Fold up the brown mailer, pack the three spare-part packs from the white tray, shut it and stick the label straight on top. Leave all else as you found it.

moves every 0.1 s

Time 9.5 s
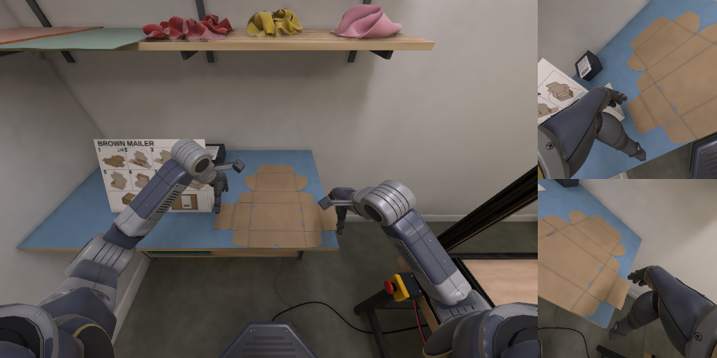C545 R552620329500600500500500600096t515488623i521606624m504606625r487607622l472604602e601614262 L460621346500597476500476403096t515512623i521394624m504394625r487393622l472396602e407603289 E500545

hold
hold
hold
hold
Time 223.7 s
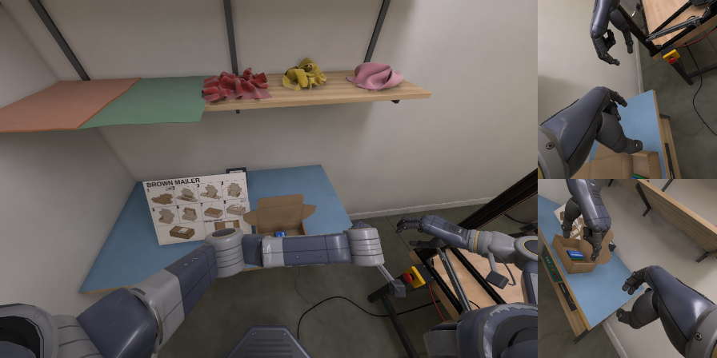C545 R612635318475593528438462569036t514521624i523572625m507572625r490540566l479539559e603609223 L567639310488597520414500449051t515498625i515408626m506457574r490460566l479461560e472606296 E500545

B480451530
B482455528
B484459525
B485464522
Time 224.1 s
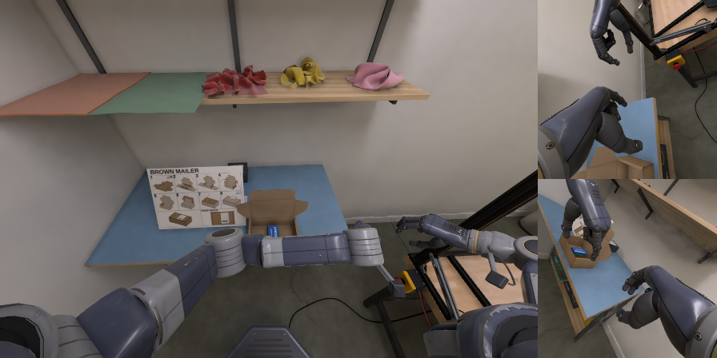C545 R612636318475593528438462569036t514521624i523572625m507572625r490540566l479539559e604609223 L567639310488597520414500449051t515498625i515408626m506457574r490460566l479461560e472606296 E500545

B487469519
B489475516
B492481512
B494487508
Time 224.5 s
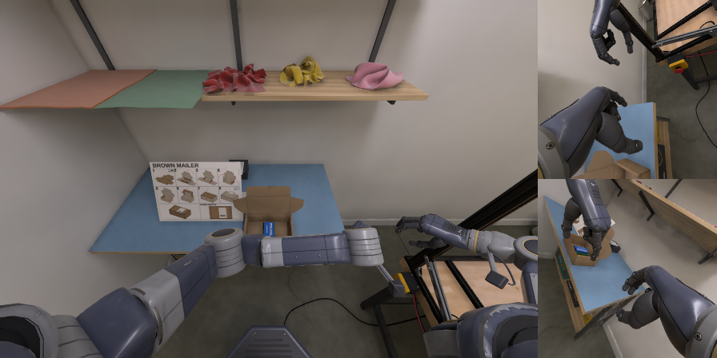C545 R612636318474592528438462569036t514521624i523572625m507572625r490540566l479539559e605609223 L567639310488597520414500449051t515498625i515408626m506457574r490460566l479461560e472606295 E500545

B497493505
hold
hold
hold
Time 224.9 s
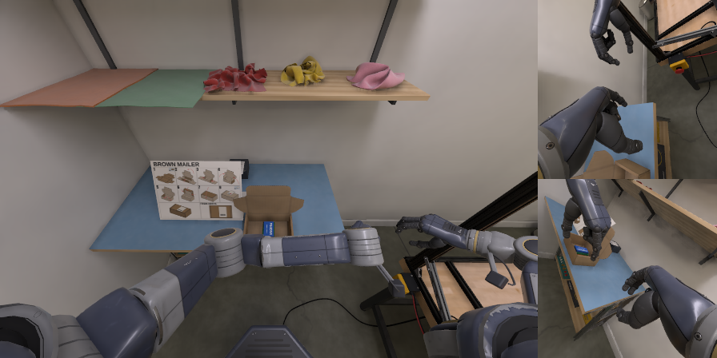C545 R612635318475593528438462569036t514521624i523572625m507572625r490540566l479539559e606609222 L567639310489597520414500449051t515498625i515408626m506457574r490460566l479461560e474606294 E500545

hold
hold
hold
hold
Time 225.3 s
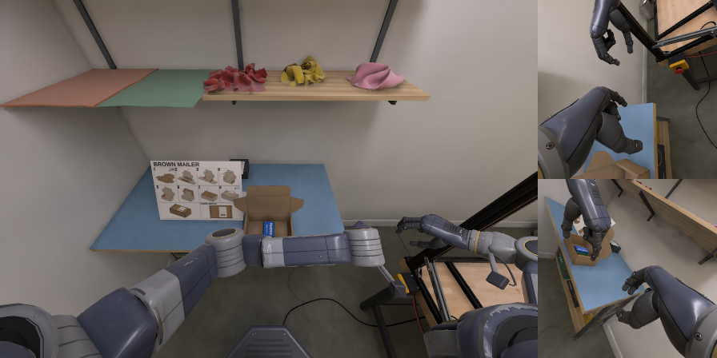C545 R612636318475593528438462569036t514521624i523572625m507572625r490540566l479539559e606609222 L568639310488597520414500449051t515498625i515408626m506457574r490460566l479461560e474606294 E500545

hold
hold
R499502499 L499502499
R499507499e501508501 L499508498e501508500
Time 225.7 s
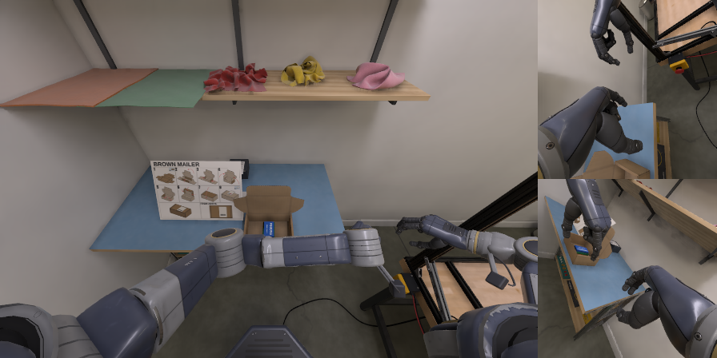C545 R612636318475593528438462569036t514521624i523572625m507572625r490540566l479539559e606609222 L568640310489597520414500449051t515498625i515408626m506457574r490460566l479461560e474606294 E500545

R499514499e501515501 L499514498e501515500
R499519499e500520501 L499519499e501519500
R499523499e499521501 L499523500e500521499
R499523499e499521501 L499524499e500521499
